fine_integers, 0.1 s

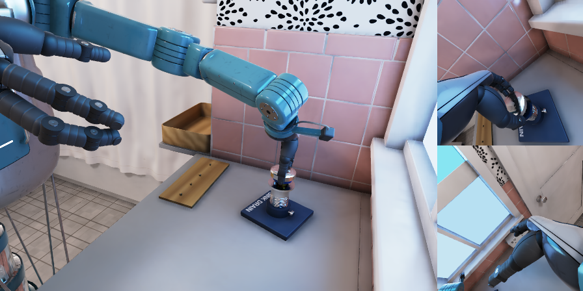R 476 -20 396, 57 75 -33, 67 -66 -34, 96, tips 15 -12 123, 21 106 124, 4 106 125. L 585 375 129, 0 0 -100, 12 -99 0, 58, tips 15 -10 124, 24 -83 125, 6 -83 125. Base. Camera 695 -228 469, -38 82 -43, 90 43 3
47647,-2033,39551,-20318,-5734,-11978,9600,1502,-1202,12307,2122,10565,12425,405,10634,12532,58495,37508,12872,-31349,-1908,55,5808,1499,-1016,12444,2389,-8319,12520,612,-8330,12509,0,0,0

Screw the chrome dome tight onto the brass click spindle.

47628,-2014,39548,-20320,-5737,-11976,9600,1500,-1198,12309,2123,10560,12426,403,10630,12534,58523,37612,12878,-31358,-1780,52,3825,1507,-1508,12444,2389,-7825,12520,612,-7837,12509,-8,9,0
